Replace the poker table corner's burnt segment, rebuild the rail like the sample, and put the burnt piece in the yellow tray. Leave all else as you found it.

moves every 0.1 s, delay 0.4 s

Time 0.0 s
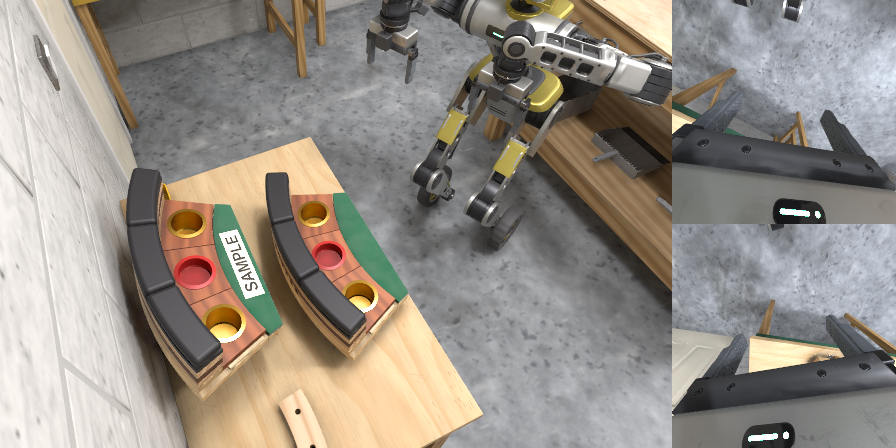C554 R531706513500600500576500435110e522664583 L593716480500600500576500435110e662673462

hold
R502500501500504500500 L501500500500496500500
R504500502500509500500 L503499499500491500500
R509501504500519500500 L507497499500481500500
R515502506500531500464 L512496499500469500464
R520502509500540500500e508487509 L515495498500460500500e517492505
R522502510500545500500e511484510 L516495497500455500500e519491506
R523503511500547500500e511485510 L517495498500453500500e519492506
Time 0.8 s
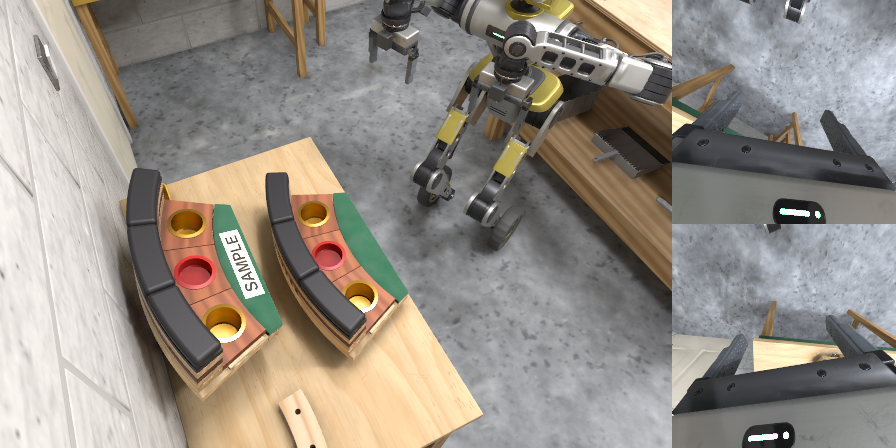C554 R532706513500600500569500428110e522664584 L594715479500600500582500443110e663673462

R523505510500547499500e512485509 L517496498500453500500e519494506
R523506510500548499500e514484508 L517497498500453500500e519495506
R523506510500548500500e515484508 L517498498500452500500e519496506
R522508510500546500500e509491506 L516501498501454500500e518497506
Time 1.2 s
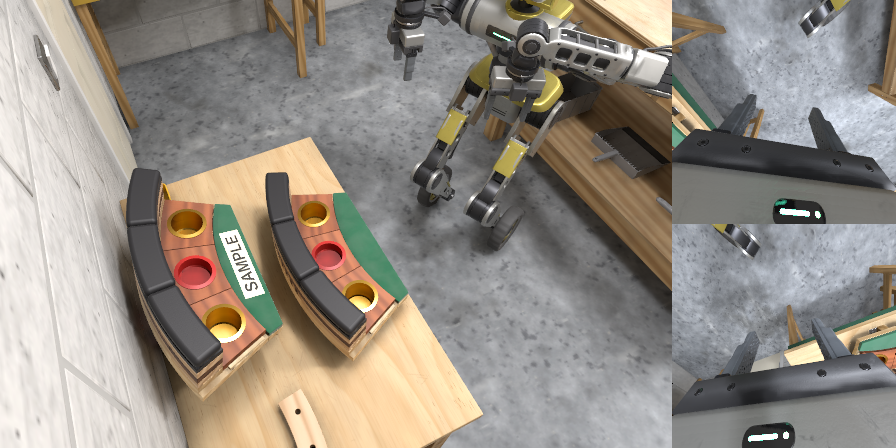C554 R541707517500600500515500401074e525659587 L600713478500600500600500500074e669670463

R520511509500543500500e506494504 L515504498501458500500e517499505
R515513507500533499500e503497502 L511507498500467500500e513501503
R510513504500520499500e497503499 L507510499500480500500e508502501
R504509502500509500500e494506498 L503508499500490499500
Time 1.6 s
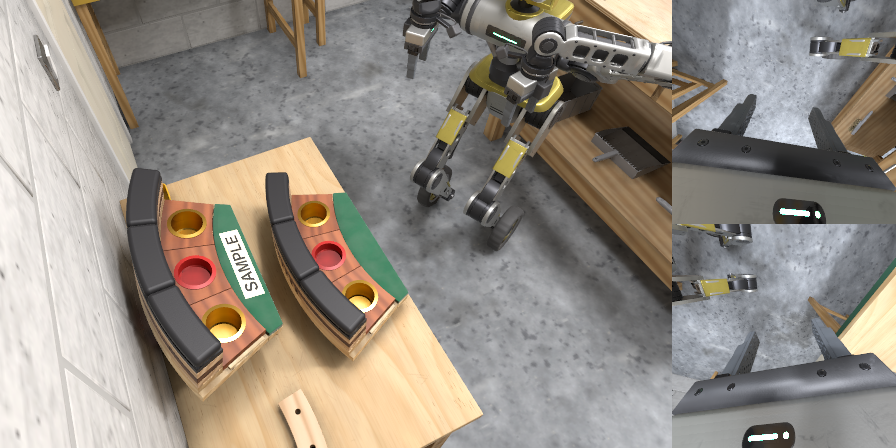C554 R551710522500600500447500415074e531652591 L608712478500600500576500565074e678668466

R501504501500503500500 L501503499
hold
hold
hold
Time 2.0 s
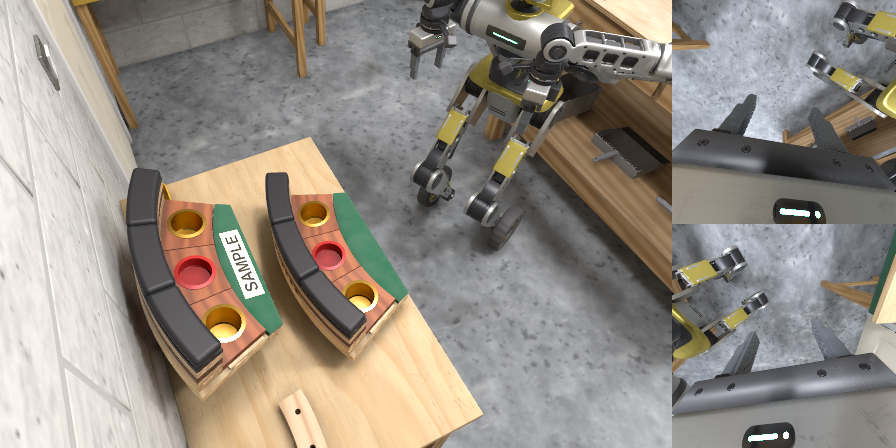C554 R557715524500600500417500444074e532651592 L612716477500600500543500590074e683668467

B503500503
B511500510
B522500520
R499501498 B533501530
L500501499 B543502538
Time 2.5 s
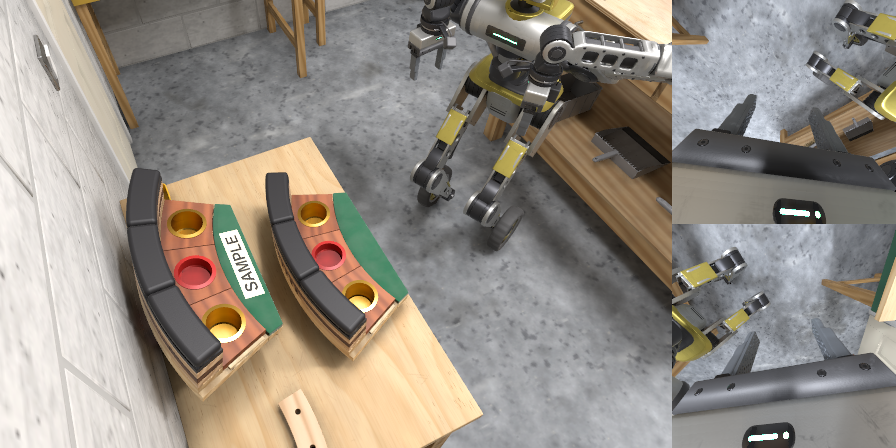C554 R557716525500600500417500445074e531652592 L612716477500600500541500591074e683668467

B552502546
B558502552
R500500499 B562503556
B565504558
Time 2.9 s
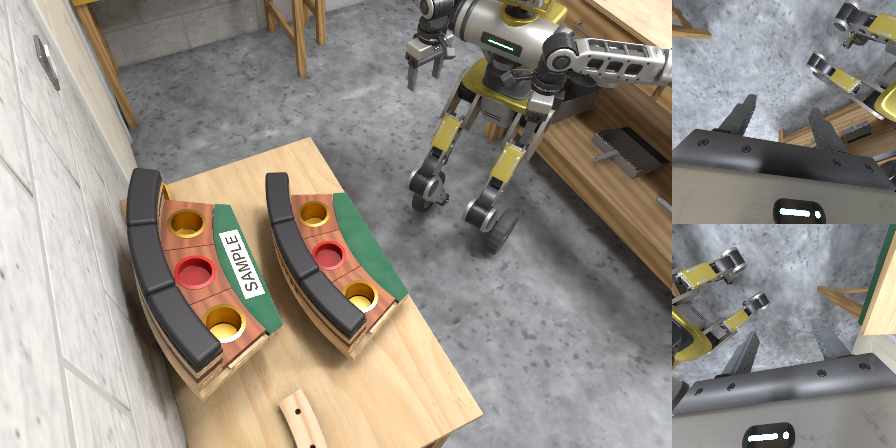C554 R554716511500600500421500439074e525652580 L612716468500600500535500594074e684668464

B566504560
B565504559
B562503557
B558503552
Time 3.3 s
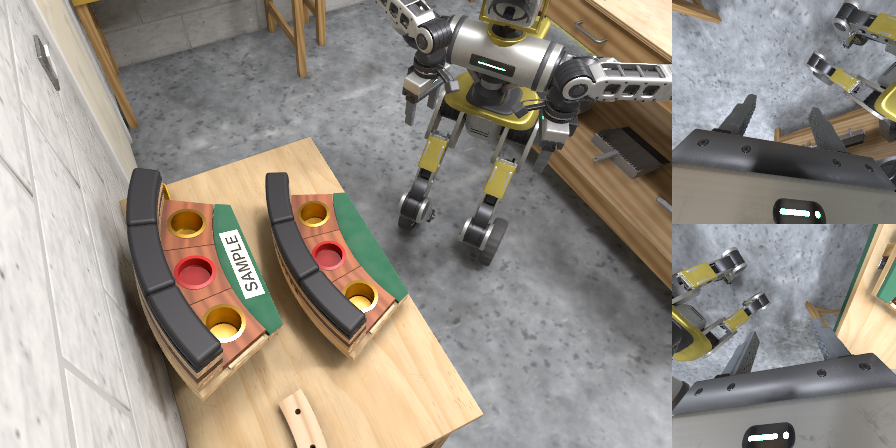C554 R549716479500600500431500427074e511652544 L614716445500600500520500598074e685668454

B551502546
B543502539
B534501531
B523501521
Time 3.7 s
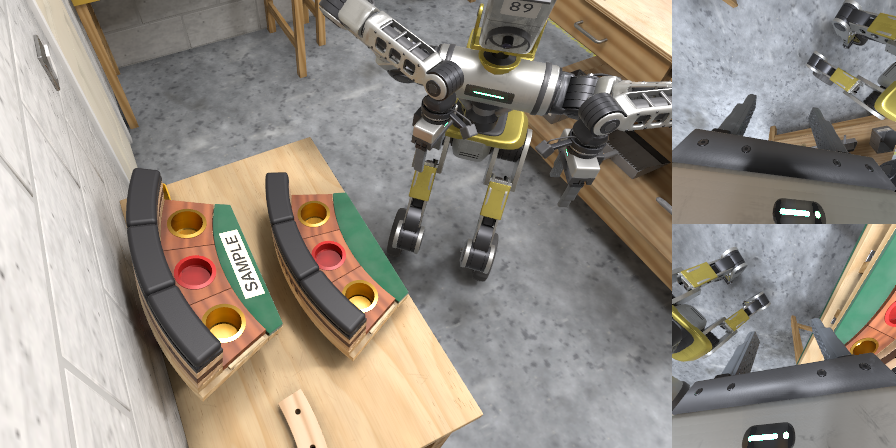C554 R551716443500600500445500416074e502652499 L621716421500600500502500600074e689668442

B512500511
B504500501
B504500490
L499500500 B510500480
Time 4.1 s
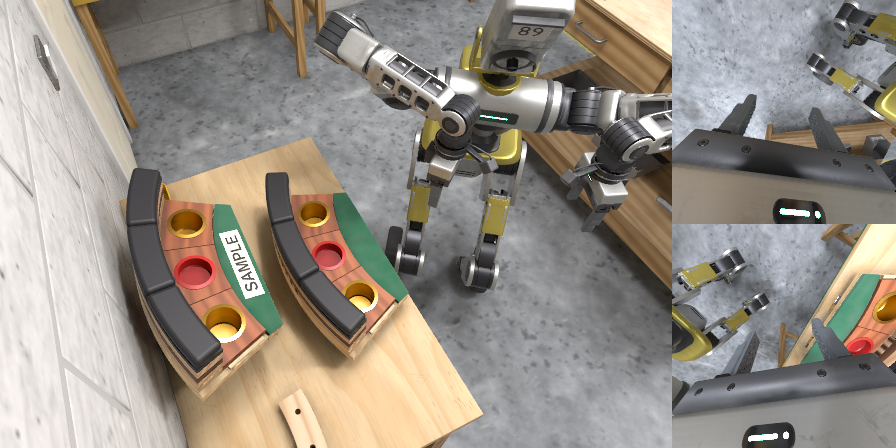C554 R555716421500600500455500411074e500652468 L627716407500600500491500600074e693668435

R499501499 B517499470
B522499461
R499500500 B527499452
L499500500 B531498444
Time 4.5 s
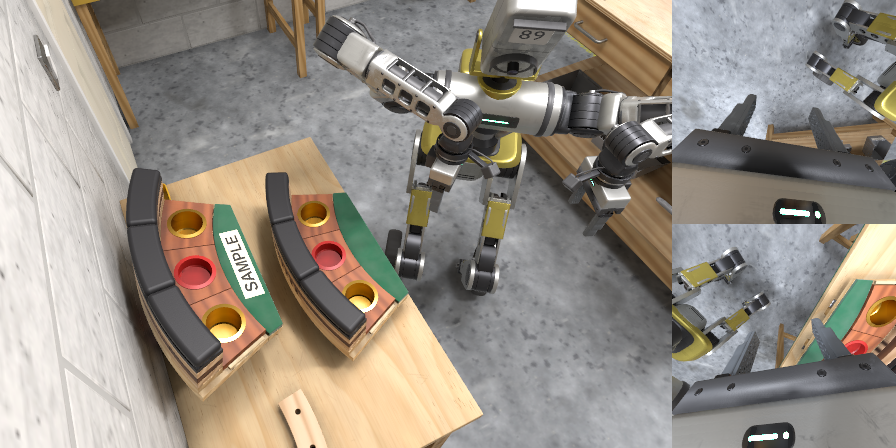C554 R554716419500600500454500411074e500652464 L626716404500600500492500600074e693668432

R499500500 B535498437
B538498431
B540498427
B542497423
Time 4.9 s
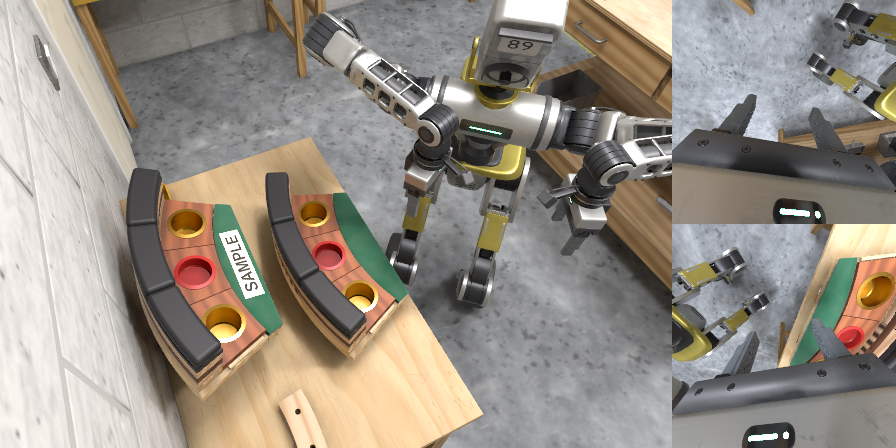C554 R542716415500600500443500418074e494652467 L611716391500600500505500600074e683668412

L499500500 B543496421
B543496420
B543497420
B542497422
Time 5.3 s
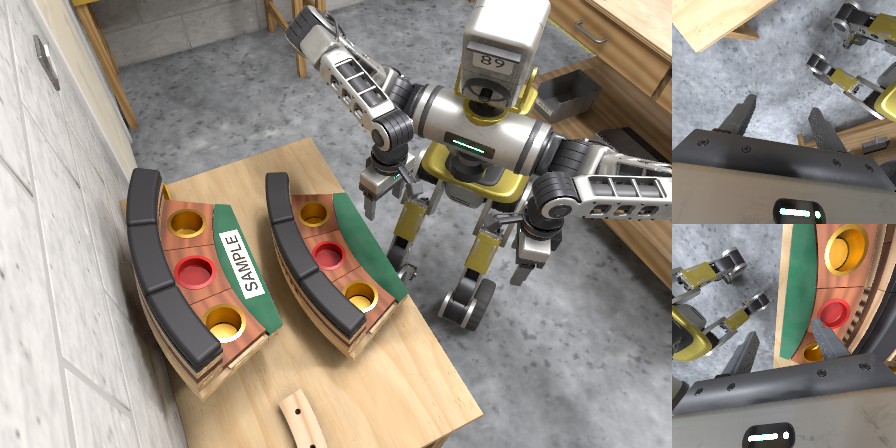C554 R521716412500600500427500432074e485652473 L583716374500600500526500597074e659668381

B540497426
B538498431
B535498436
B531498442
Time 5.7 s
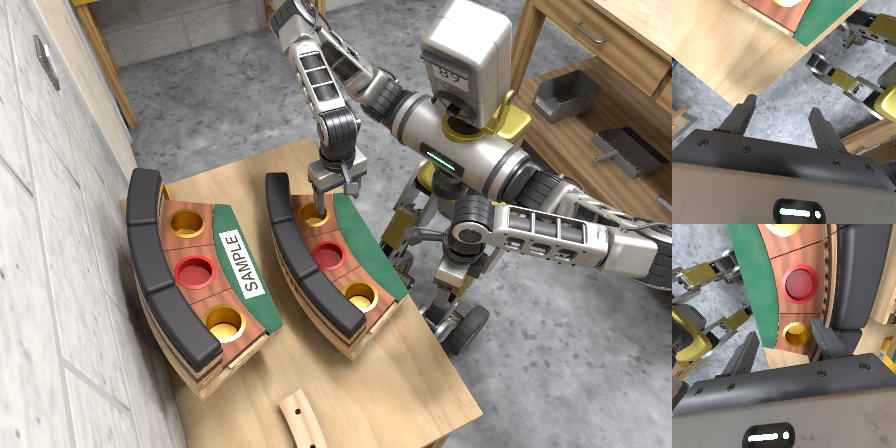C554 R496716414500600500413500451074e476652482 L548716363500600500548500588074e623668351

B527498450
L501500500 B522499459
L501500499 B517500469
B512500479
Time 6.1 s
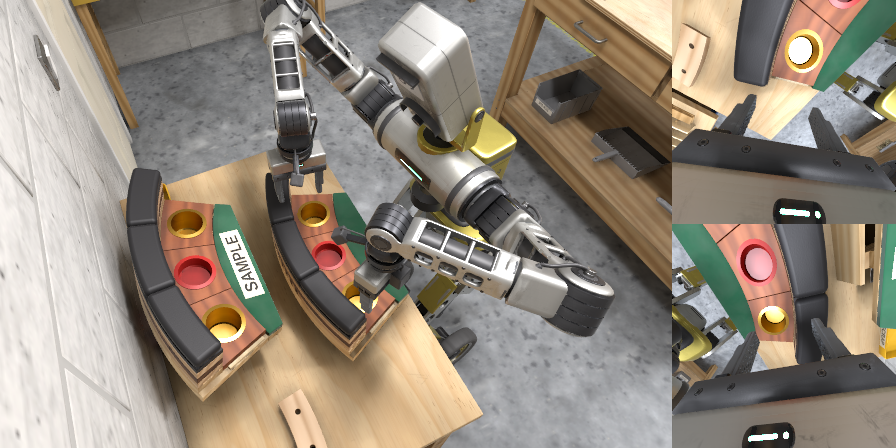C554 R476716421500600500405500470074e471652491 L516716359501600500565500576074e586668332

R501500499 B506500489
L501500500
hold
hold
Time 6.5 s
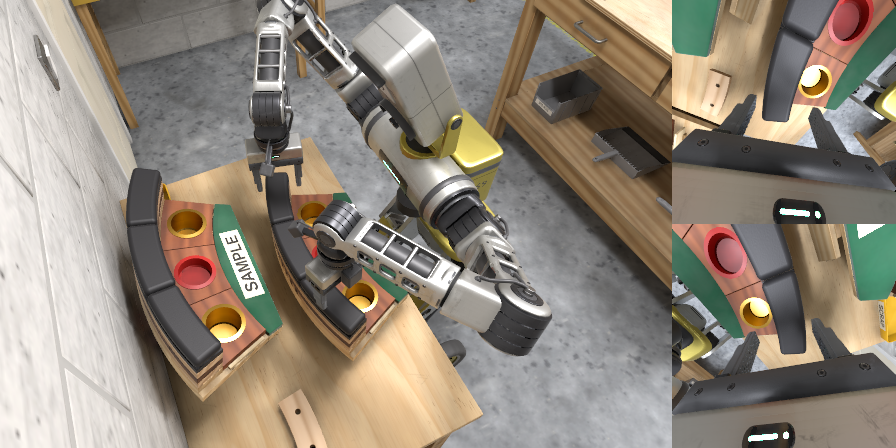C554 R466716426500600500402500481074e469652498 L499716361501600500573500568074e562668325

hold
R501505499500499500500
R502511497
R501519498500499500500
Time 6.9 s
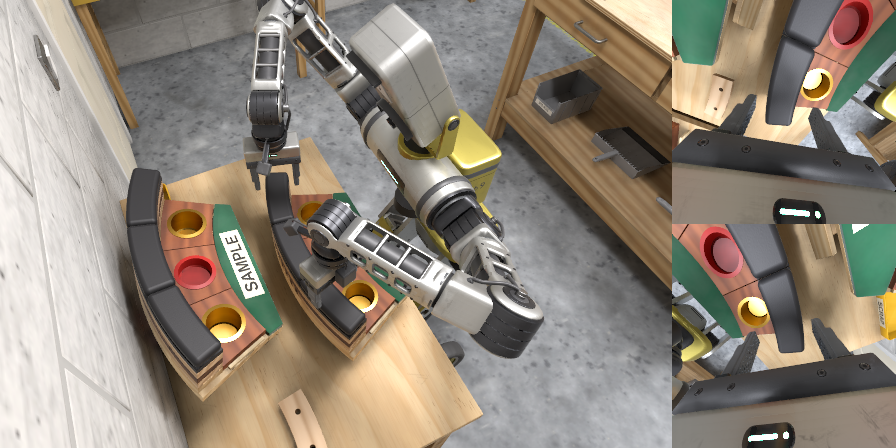C554 R466716427500600500402500482074e468652498 L498716361500600500574500567074e559668324

R500525499
R500528500
R500527500
R500521500e496503495
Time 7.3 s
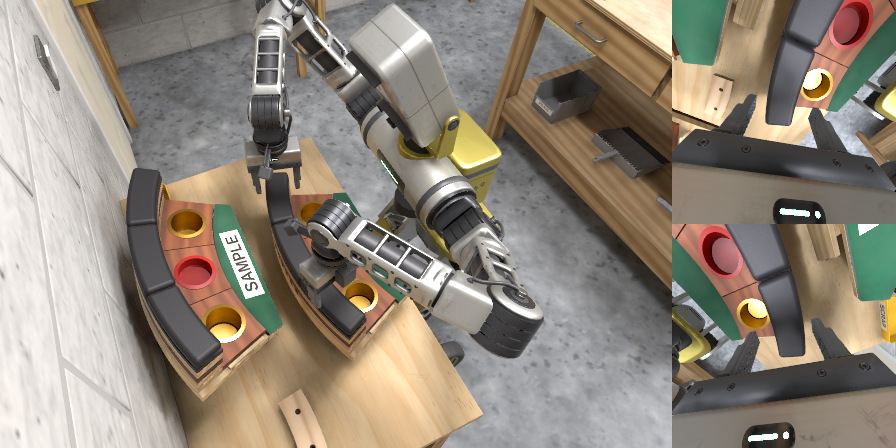C554 R466719426500600500402500481074e468653497 L497716361500600500574500567074e559668324

R500514500e499501496
R500507500
hold
hold
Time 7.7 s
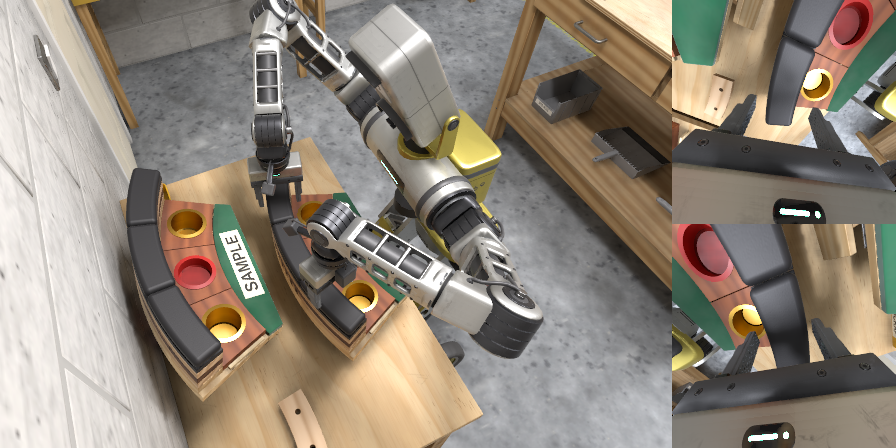C554 R466731426500600500402500481074e464656495 L497716361500600500574500567074e559668324

R500499500500500500460
R500499500500500500460
R500500500500500500460
R501500500500500500490
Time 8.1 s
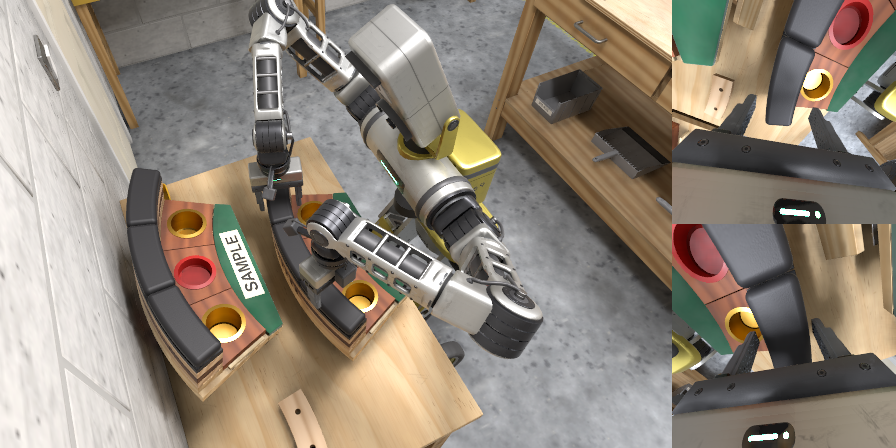C554 R466734426500600500402500481074e464656494 L497716361500600500574500567074e559668324

R501499500500500500490
R501494500500500500490 L500500501
R501487502 L500500502
R498481513500498500500 L499501503500501500500
R495479526500496500500 L498503504
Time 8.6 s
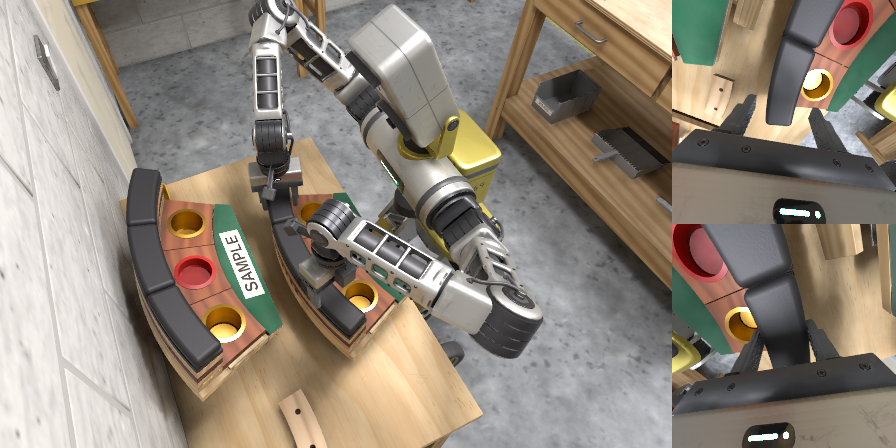C554 R466733426500600500402500481058e464656495 L497716361500600500574500567074e559668324

R492484538500494500500 L498506505
R491491545500492500500e500522549 L499509504
R490496549501492500500e500530551 L499511502500501500500
R490500550501492500500e500538549 L499511502
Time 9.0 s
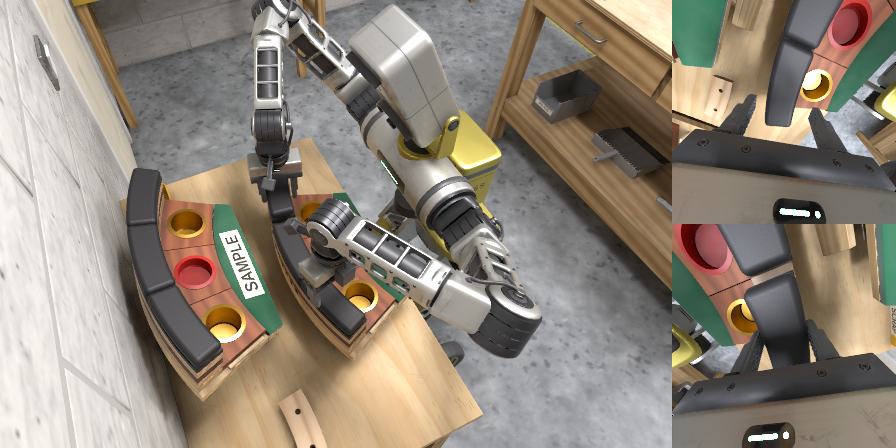C554 R465727429500600500402500479058e465656498 L497716362500600500575500567074e558668324

R490507549501492500500 L500509501
R490515547501493500500 L500506500
R492525541501494500500 L500504500
R493534535501494500500 L500503500
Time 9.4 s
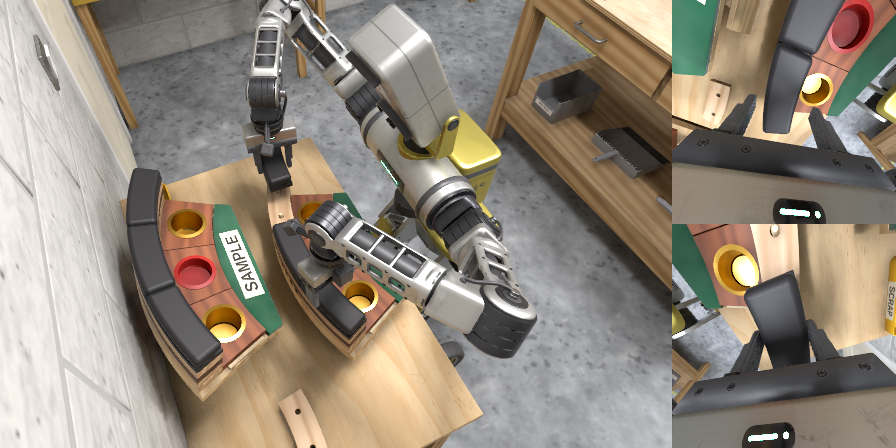C554 R461724449500600499405500468058e466664519 L496720363500600500575500566074e557668324

R495542526501495500500 L500503500
R497545517 L500502500
R498544510500499500500e504529510 L500501500
R499540506500499500500
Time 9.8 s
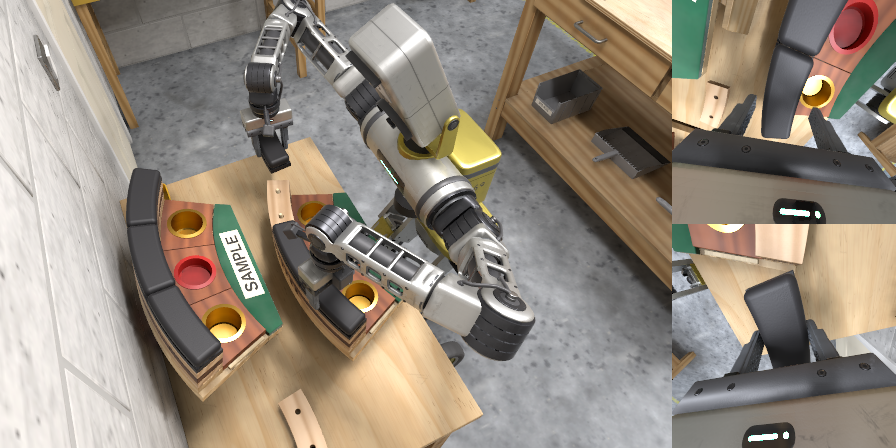C554 R457732468500600499409500459058e469682537 L496723363500600500575500566074e556669323

R499529503
R500517501
R500508500
R500504500
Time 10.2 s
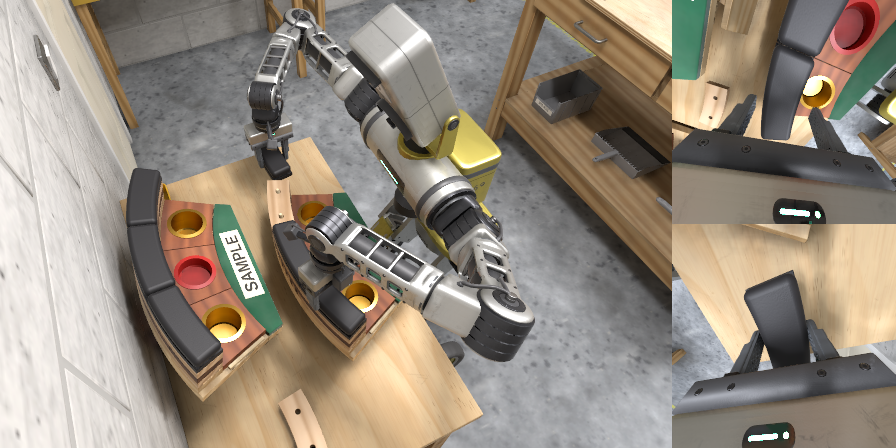C554 R456751475501600500411500455058e472697545 L496724363500600500575500566074e556669323

hold
hold
hold
R500503499 L499505500
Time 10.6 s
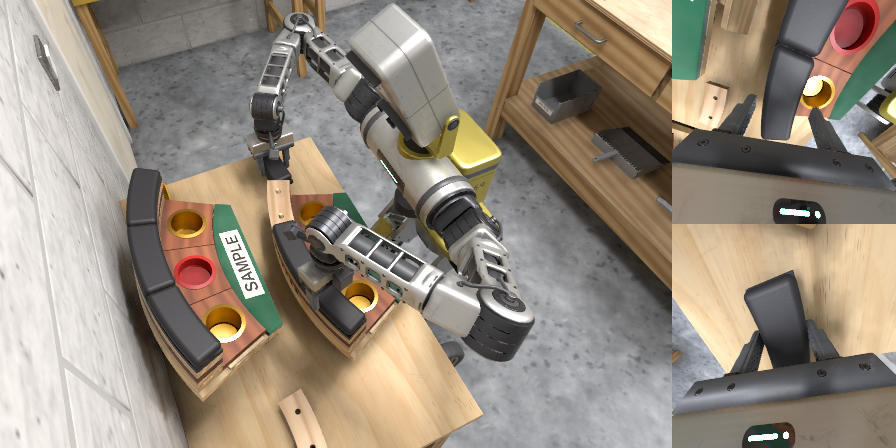C554 R456758475500600500411500455058e472701546 L496724363500600500575500566074e556669323

R501506499 L499510499
R501510499 L499516499
R500512500 L500519500
R500512500 L500518500
R500508500 L500513500
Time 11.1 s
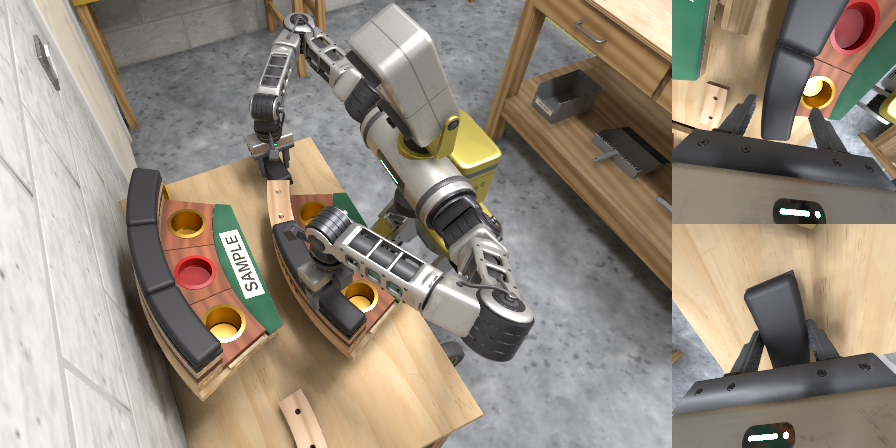C554 R456759475500600500411500455058e472701545 L496724364500600500575500566074e556670323

R500504500 L500506500
hold
L500500500
R500500500500499500516 L500500500500500500460
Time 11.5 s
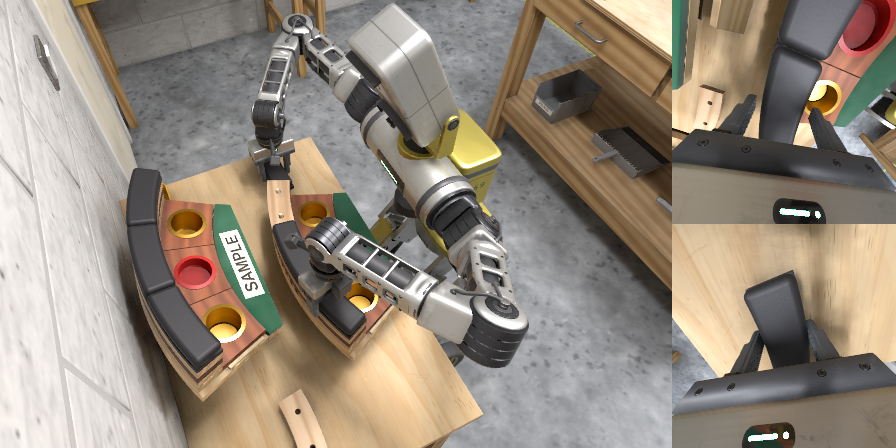C554 R456764475500600500411500455058e471701545 L496732363501600500575500566074e555672322

L500500500500500500460
R500500500500500500500 L500500500500500500460
L500500500500500500490
R500499500 L500499500500500500490
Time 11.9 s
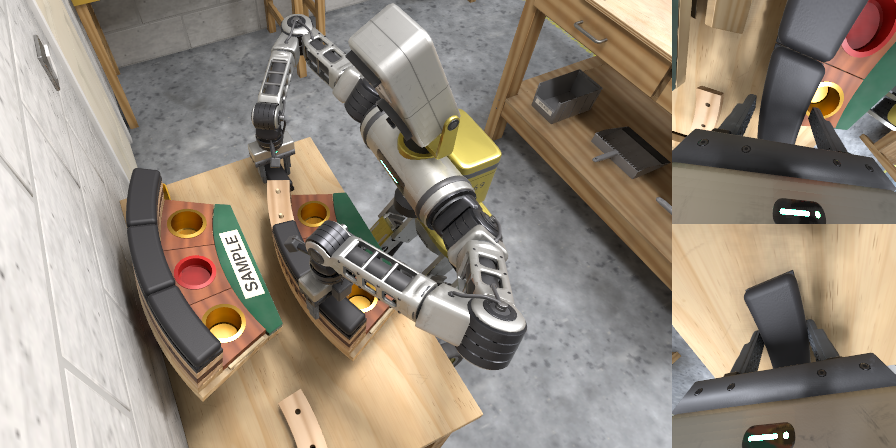C554 R456765475500600500411500455058e471701545 L496733363500600500575500566074e555673322

R500496500 L500494500500500500490
R500492500 L501488498
R500485500 L510485490500502500500e518500497
R501477499 L521485479500505500500e531508493
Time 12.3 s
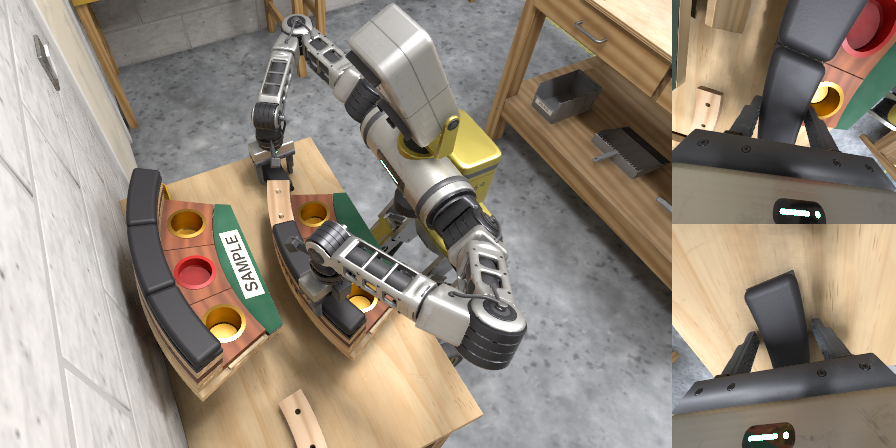C554 R456765475500600500411500454074e471702545 L496733363500600500575500566058e554673322

R501465496500501500500 L529490471500506500500e540518489
R501457493 L533495467500507500500e543526488
R503457485500503500500 L535498465500508500500e543531491
R505460476500505500500 L535500464499508499500
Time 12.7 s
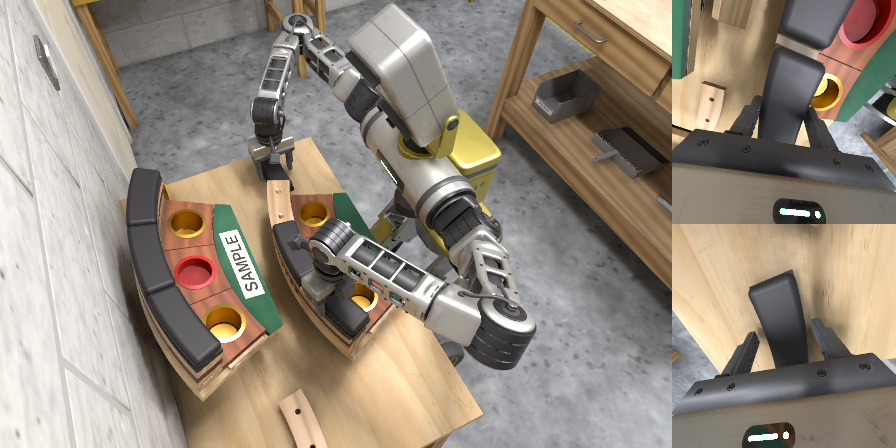C554 R456760475500600500411500454074e472701545 L499728360500600500577500564059e558672321

R506467467501506500500 L534506465499507499500
R507474461501507500495 L532512466500507500500
R508481457500508500500 L530522469500507500500
R508486455499508500500 L526531474499506499500
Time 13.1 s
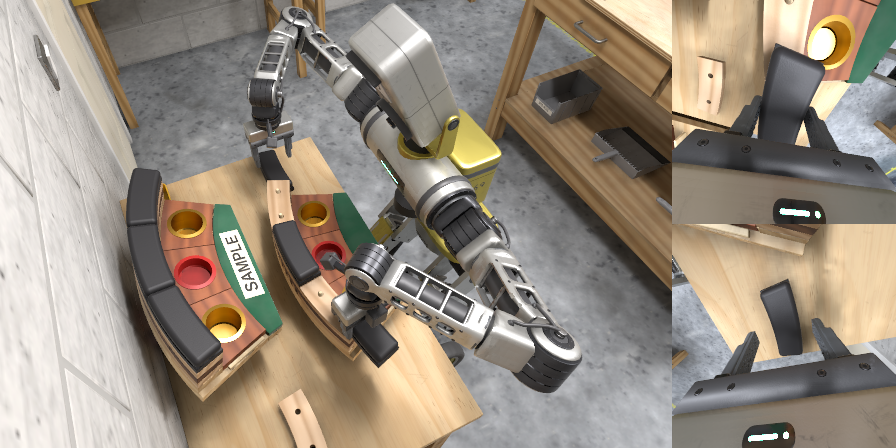C554 R457742470500600499409500458074e470695542 L513726346499600501583500555059e576683317

R508491453499508500500 L520539480499504499500
R508495453500508499500 L514543486499503500500
R508499456500508500500 L509542491
R507502462499507500500 L505538495500501500500e515509509
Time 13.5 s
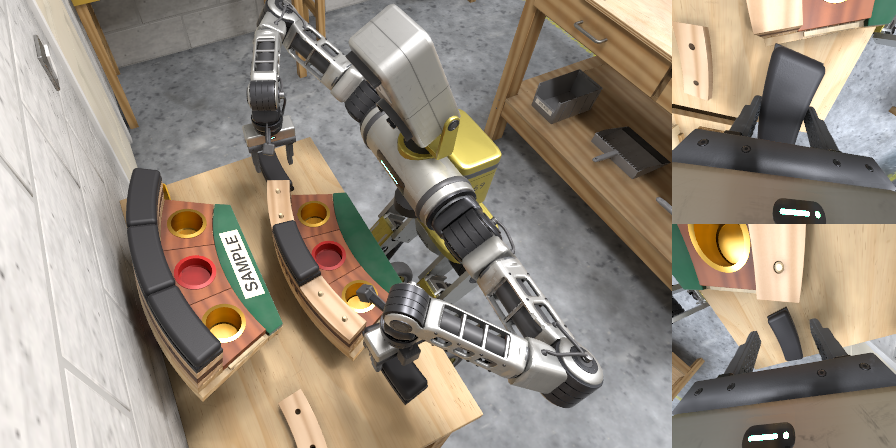C554 R460731453500600500405500468069e461680527 L527733332499600501589500546059e592702317

R505504474499505500500 L502527498
R502506486 L501516500
R500506495 L500508500
R500503499 L500504500
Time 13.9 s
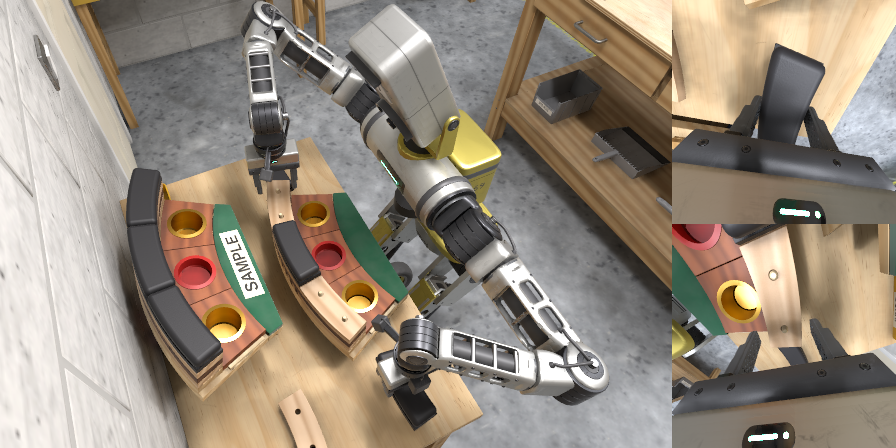C554 R464730433500600501402500479069e456670506 L532751327500600500590500543059e601715321

hold
hold
hold
R499503501 L500503500
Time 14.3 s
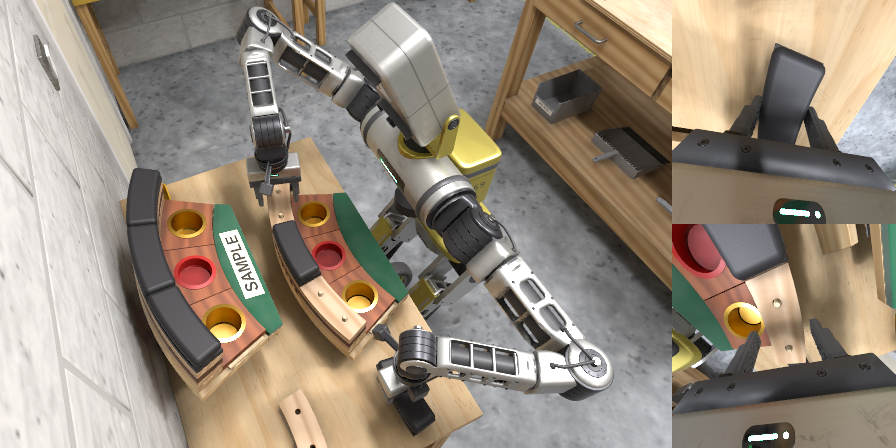C554 R465732428500600500402500483069e454669498 L533758326500600500591500542059e604716323

R499507501500501500500 L500506499
R499510501 L500510499
R499512501500500500500 L500513500
R500511500 L500512500
R500508500 L500508500
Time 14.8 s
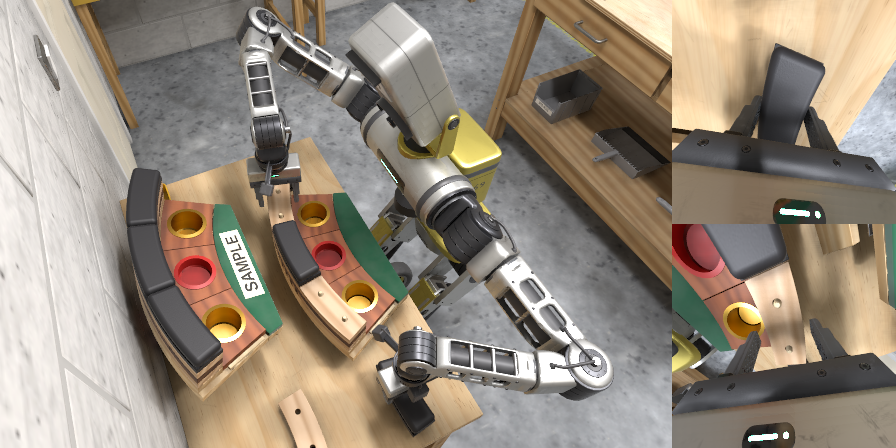C554 R465733428500600500402500482069e454669499 L533759326500600500590500543059e604716323

R500504500
L500501500
hold
R500500500500500500460 L500500500500500500516
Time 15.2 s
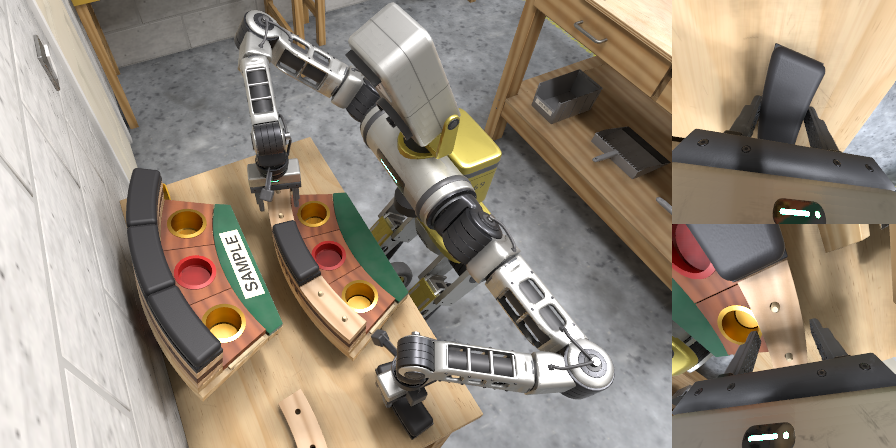C554 R464737428500600500401500483069e453671498 L533764326500600500590500543059e605716324

R500500500500500500460
R500500500500500500460
R500500500500500500490
R500498500500500500490 L500498500
R500494500500500500490 L500495500
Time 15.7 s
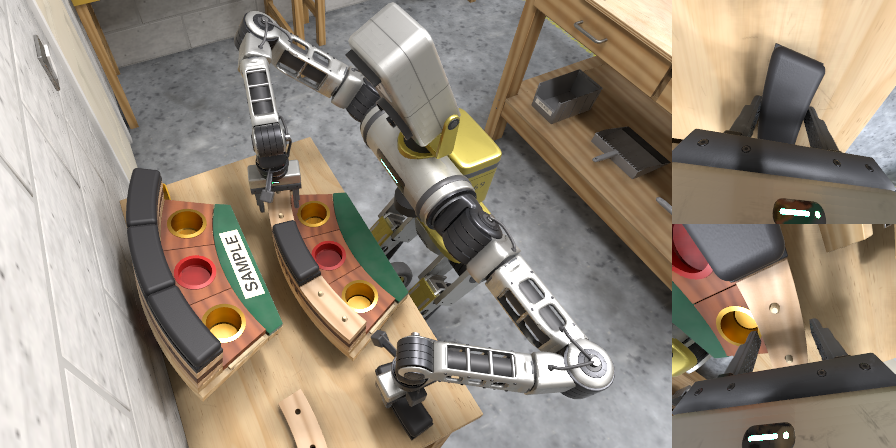C554 R464738428500600500401500483061e453671498 L533765326500600500590500543070e605716324

R500486500e506493502 L500489500
R500479500 L500481500
R497477505500499500500 L499470502
R490479513500497500500 L496458505
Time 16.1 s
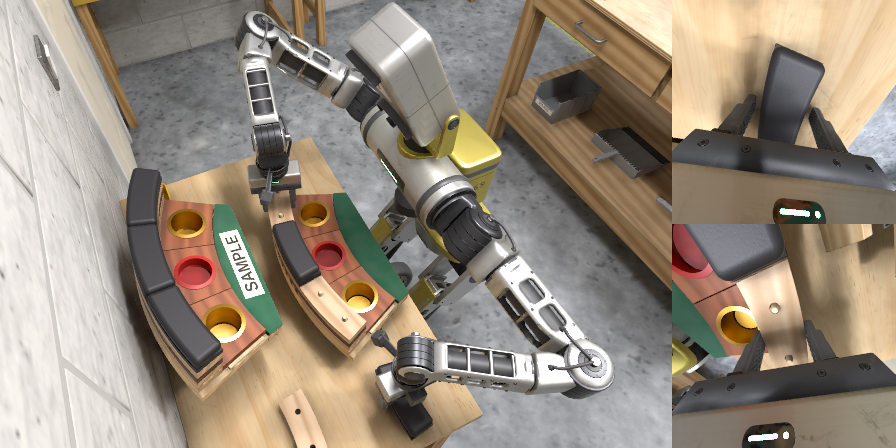C554 R464738428500600500401500483054e453671498 L533764326500600500590500543075e605716324

R483486521500496500500 L491452511
R480493526500495500500 L485454518
R478498529500494500500 L479460525
R477500530500494500500e505512528 L474465531
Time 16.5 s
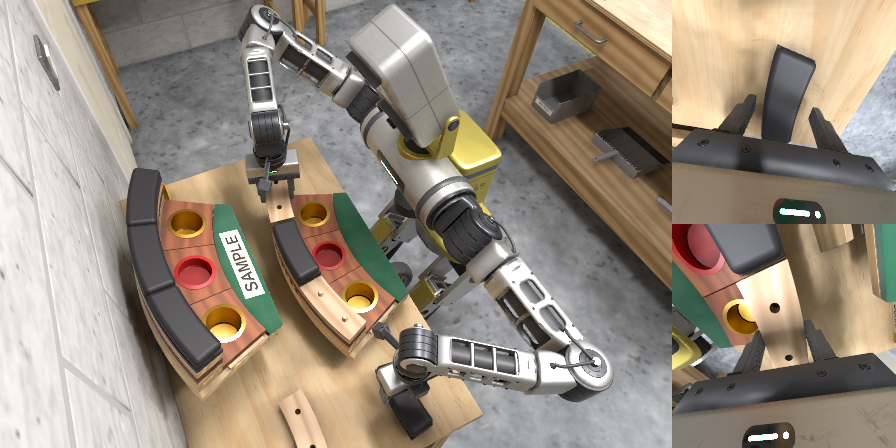C554 R463729429500600500402500482054e455668500 L532754327500600500590500543075e603716323

R477502529500494500500 L471472535
R477505529500494500500 L469478537
R478509528501494500500 L468483538
R479512528501494501500 L467486540e455462506
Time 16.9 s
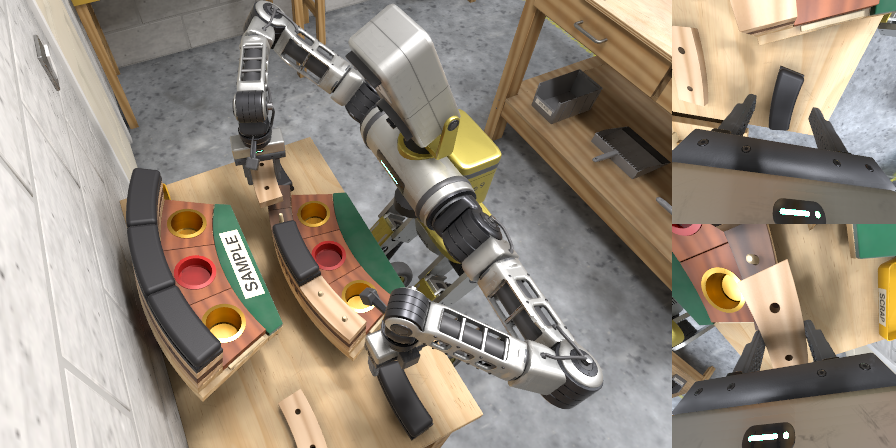C554 R454726441500600500403500474054e456673512 L525735335500600500590500543075e593705317

R480516526500495501500 L466489540e454464511
R482521524500495500500 L466491540e453469515
R484525520500496500500 L466494541e452474518
R487529516500497500500 L466496541e453477522
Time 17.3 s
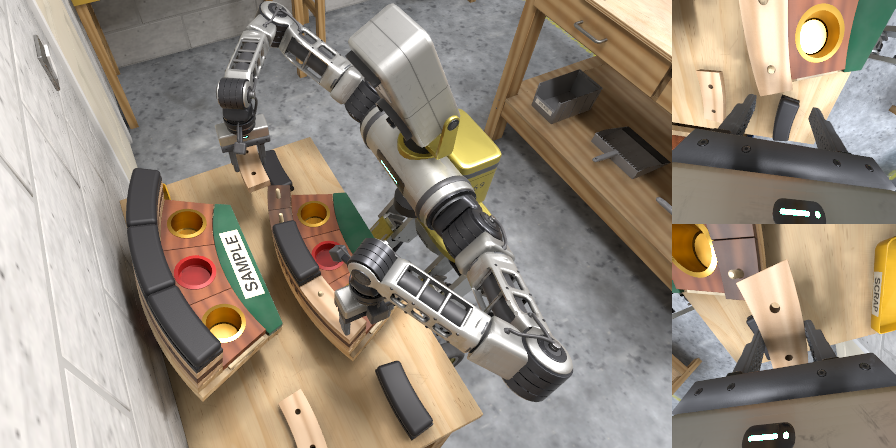C554 R445729453500600500406500465054e458679523 L511725352500600500590500543075e574688315

R490531513500497500500 L466497541e454481525
R493533510 L465498540e455485528
R496531506 L466500539e458488529
R498526503500499501500 L469502537e462492529
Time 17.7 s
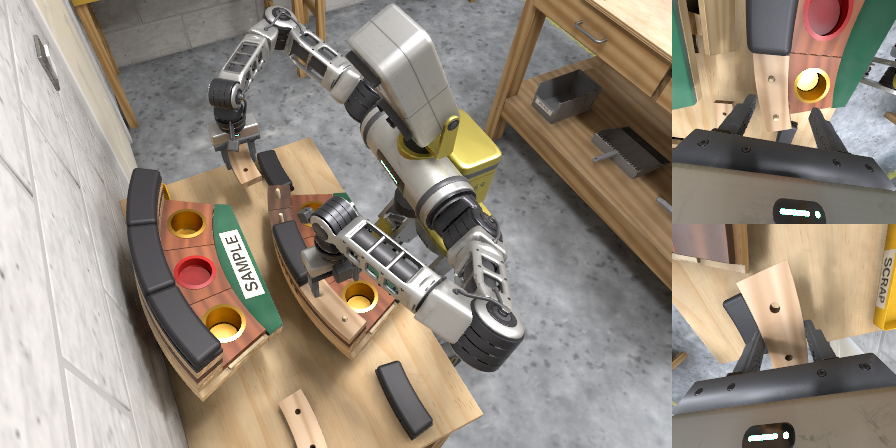C554 R437739463500600500409500459054e460687531 L497722370500600500590500543075e553674321

R499519501 L476503530e471496524
R499512500500500500500 L484505519e482500516
R500507500 L492505509
R500503499 L497504502
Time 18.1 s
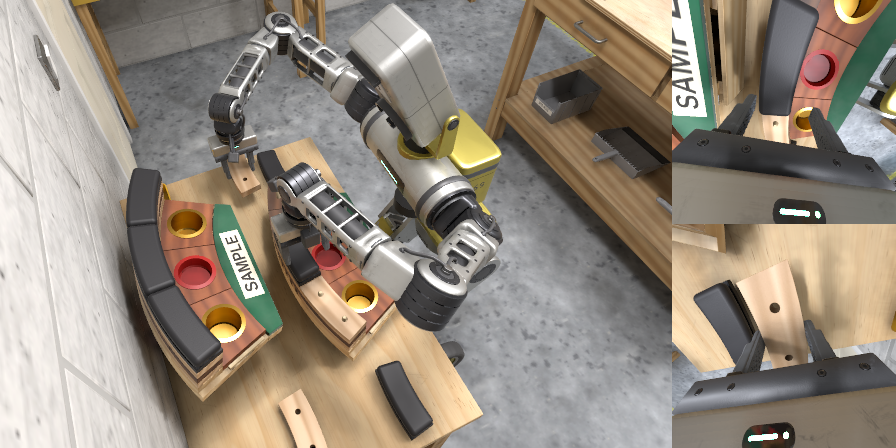C554 R434753467500600500410500457054e461693534 L482721387501600500590500543075e534667333

R500501500 L499502500
R500500500
R500500500
hold
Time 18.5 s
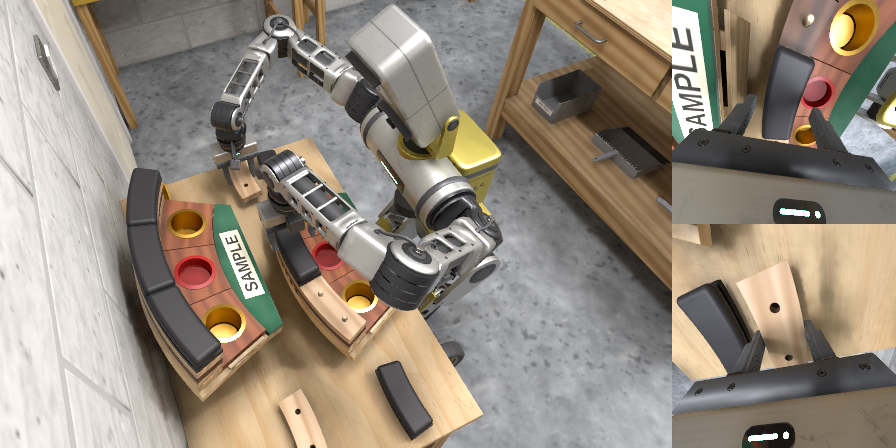C554 R434758467500600500410500456054e461695534 L476723394500600500590500543075e524666341

hold
R500503500 L501505500
R501506500 L501510500
R501510500 L500516500
R500513500 L500519500
R500512500 L500518500
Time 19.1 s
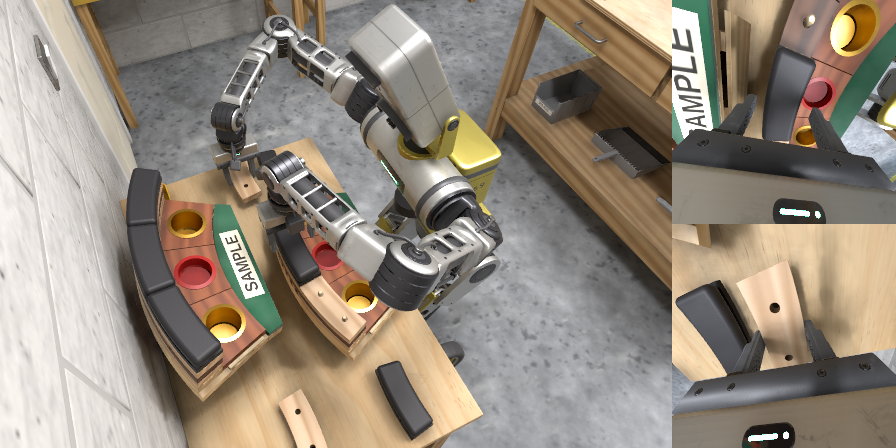C554 R434758467500600500410500456054e460695533 L475724394500600500590500543075e524666341

R500508500 L500512499
L501506500
R500501500
L500500500
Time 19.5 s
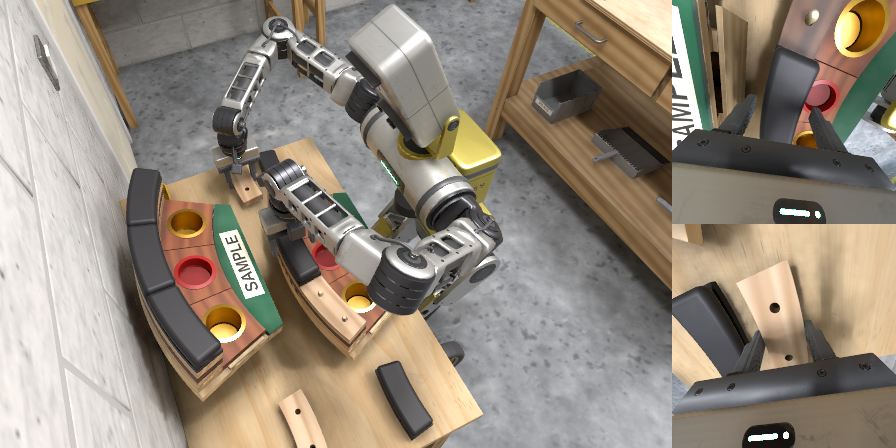C554 R434763467500600500410500456054e460696533 L476730394500600500591500543075e523668340

hold
R500500500500500500515 L500500500500500500460
L500500500500501500460
L500500500500501500460
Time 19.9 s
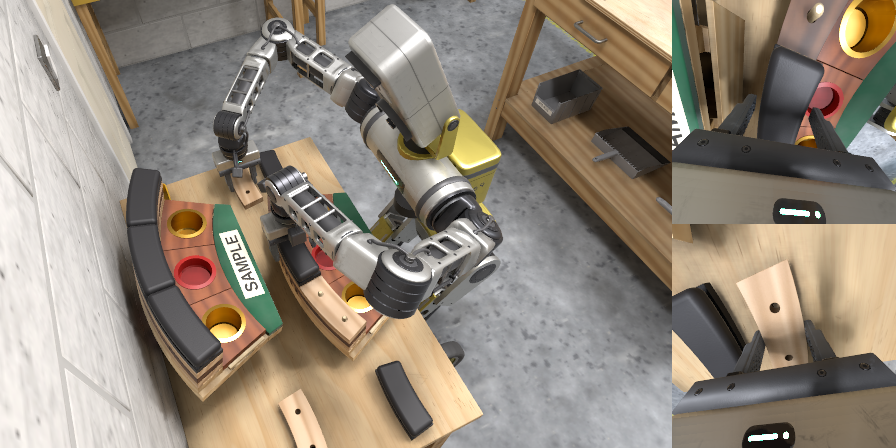C554 R434765467500600500410500456054e460697533 L476733394500600500591500543075e522670339

L500500500500500500490
R500499500 L500499500500500500490
R500493500 L500494500500500500490
R500484499e502493501 L501488498
